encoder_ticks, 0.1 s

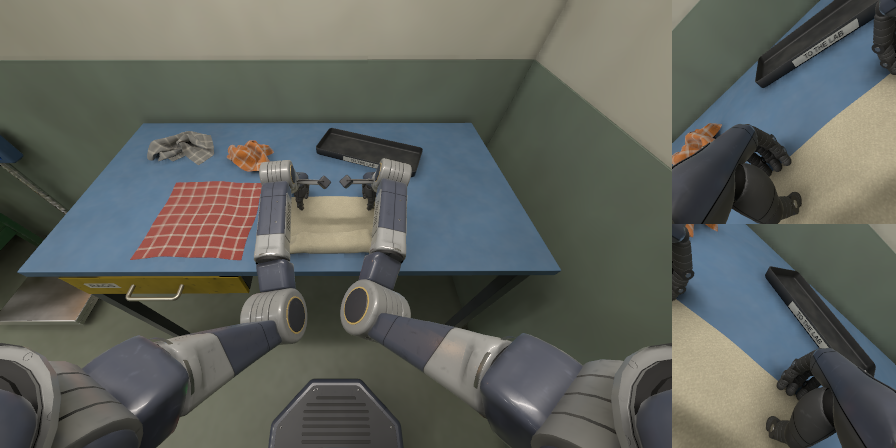R joints -36 51 53 62 -28 -60 -16, 659 -102 875, 1 1 -100, 100 8 2, 34, tips 15 22 124, 21 71 126, 4 71 125, -13 72 122, -28 73 109. L joints -27 45 34 62 -18 -63 -9, 659 105 875, 2 0 -100, -100 9 -2, 34, tips 15 -22 124, 21 -71 126, 4 -72 125, -12 -71 121, -28 -74 110. Torso joints 611. Base. Head 0 52. Camera 107 0 1465, 61 0 -79, 0 -100 0
1642,2624,2651,2753,1728,1367,1865,34,15,22,124,21,71,126,4,71,125,-13,72,122,-28,73,109,1736,2559,2436,2755,1842,1330,1944,34,15,-22,124,21,-71,126,4,-72,125,-12,-71,121,-28,-74,110,611,0,0,2048,2048,2640

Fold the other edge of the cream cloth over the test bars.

1642,2621,2652,2750,1729,1372,1864,16,16,38,121,21,62,124,4,67,124,-13,65,122,-28,67,109,1736,2557,2436,2752,1842,1335,1944,15,16,-38,121,21,-62,124,4,-67,124,-12,-66,121,-27,-67,110,610,0,0,2048,2048,2640
